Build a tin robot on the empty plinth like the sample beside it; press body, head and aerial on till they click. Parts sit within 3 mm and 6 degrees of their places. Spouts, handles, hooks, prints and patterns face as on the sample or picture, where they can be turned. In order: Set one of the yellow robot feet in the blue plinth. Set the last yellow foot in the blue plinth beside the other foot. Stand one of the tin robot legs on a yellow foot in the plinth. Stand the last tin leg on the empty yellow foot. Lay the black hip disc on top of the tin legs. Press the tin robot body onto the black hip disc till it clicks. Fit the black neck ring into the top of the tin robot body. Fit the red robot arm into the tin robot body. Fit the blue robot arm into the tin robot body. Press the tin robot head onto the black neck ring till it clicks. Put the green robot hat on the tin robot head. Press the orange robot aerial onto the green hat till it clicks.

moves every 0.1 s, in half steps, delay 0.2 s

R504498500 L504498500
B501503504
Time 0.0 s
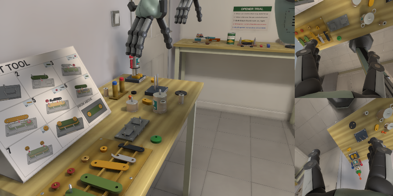C523 R549516529499600501426500432126t500425645i523574647m500574647r477574647e625432534 L503529424500600501574499568126t500576645i523426647m500426647r477426647e531435358

B504510515
B508519529
B512529543
B514537554
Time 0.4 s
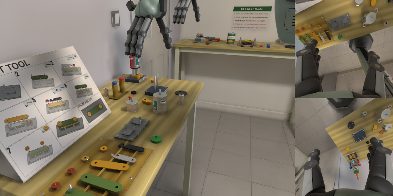C523 R545516526499600500429499430126t500425645i523574647m500574647r477574647e621432533 L502529420500600501571500570126t500576645i523426647m500426647r477426647e531435356

B516543563
B517547568
B518549572
B517548570
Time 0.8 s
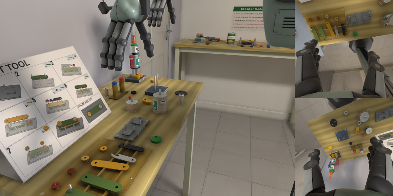C523 R512517500500600500442500419126t500425645i523574647m500574647r477574647e590432522 L488530388500600501558499581126t500576645i523426647m500426647r477426647e529436333

B516545567
B515541561
B513534552
B510526540
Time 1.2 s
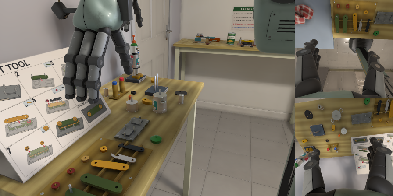C523 R480516461500600501460500408126t500425645i523574647m500574647r477574647e552432499 L481530346500600501540499592126t500576645i523426647m500426647r477426647e533436301

B507518527
B504508513
hold
hold
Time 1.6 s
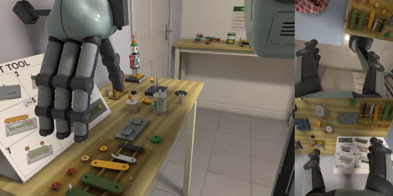C523 R468516438499600501470501405126t500425645i523574647m500574647r477574647e532432483 L481530325500600501530499595126t500576645i523426647m500426647r477426647e538435283

hold
hold
hold
hold
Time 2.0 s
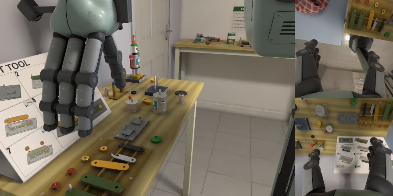C523 R469516441499600500470500405126t500425645i523574647m500574647r477574647e531432482 L481529327500600501530499595126t500576645i523426647m500426647r477426647e538435283

hold
hold
hold
hold
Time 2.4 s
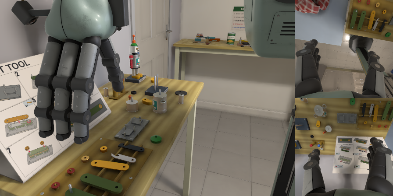C523 R468516439499600501470500404126t500425645i523574647m500574647r477574647e531432481 L481530325500600501530499596126t500576645i523426647m500426647r477426647e538436283

Ri500504499r500504499
Ri500512494r500512494
Ri500518490r500518490
Ri500518490r500518490
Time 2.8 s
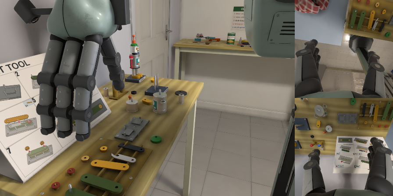C523 R468516439499600500470500404126t500425645i523576646m500574647r477576646e531432482 L481529326500600501530499595126t500576645i523426647m500426647r477426647e538435283

Ri500514491r500514491
Ri500512491r500512491
Ri500506495r500506495
Ri500507494r500507494
